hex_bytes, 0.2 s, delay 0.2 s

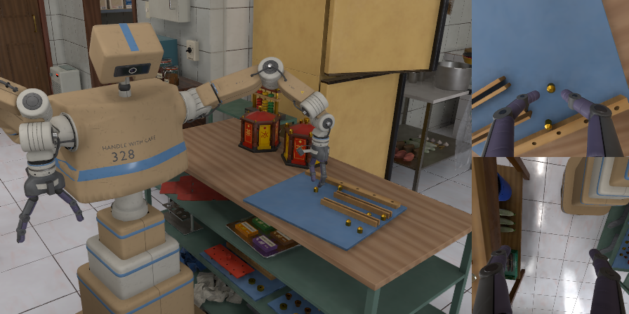R -448 601 994, 0 100 0, 73 0 68, 126, tips 0 -74 146, 0 74 147. L 308 735 1556, -1 100 0, -29 0 96, 34, tips 0 26 146, 0 -25 147. Base. Camera 790, 0 38 92, 100 -1 0

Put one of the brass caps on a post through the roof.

8008008008008008000008008008008008008008087FD806800800800B9B800800800800800800800800800
